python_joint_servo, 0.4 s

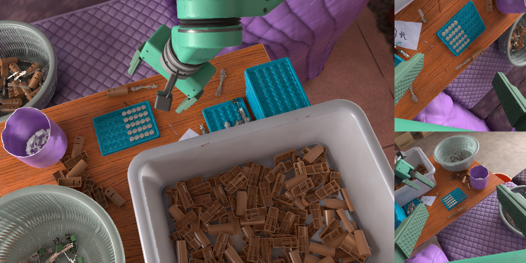R joints -7 -51 42 116 71 -86 147, 353 -25 408, 40 74 -54, 89 -45 4, 104. L joints 23 -46 26 109 47 -91 40, 308 277 192, 35 -22 -91, 55 -74 39, 104. Torso joints 325. Camera 319 618 802, -8 -35 -93, -95 31 -4
right.servo_j([-0.125, -0.889, 0.740, 2.027, 1.239, -1.495, 2.574])
right.gripper.move(0.104)
left.servo_j([0.400, -0.803, 0.462, 1.911, 0.826, -1.583, 0.697])
left.gripper.move(0.104)
torso.move(0.325)

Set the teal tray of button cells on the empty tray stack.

left.servo_j([0.238, -0.762, 0.376, 1.851, 0.601, -1.342, 0.476])
